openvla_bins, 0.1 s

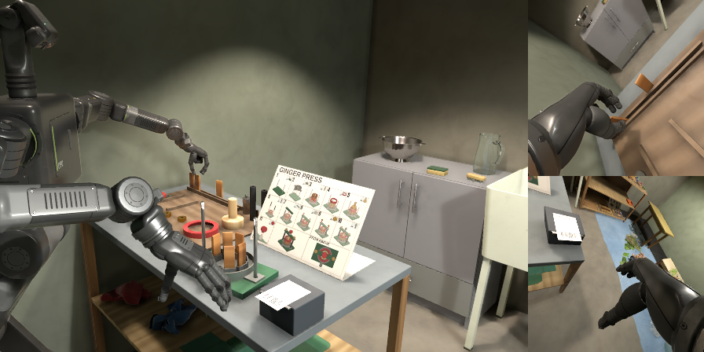R -131 226 800, -1 96 28, 100 2 -4, 96, tips 15 -12 123, 21 106 124, 4 106 125, -13 107 122, -28 104 102. L -287 -20 1863, -8 92 38, -85 14 -51, 23, tips 15 -28 125, 23 -66 126, 6 -66 125, -10 -40 66, -21 -39 59. Base. Camera 1434, 1 -96 -28

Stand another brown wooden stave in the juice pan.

128 128 128 128 128 128 255 128 128 128 128 128 128 128 128 128 128 128 128 128 128 128 126 127 138 129 120 125 60 128 128 128 128 128 128 128 128 128 128 128 128 128 128 128 128 128 128
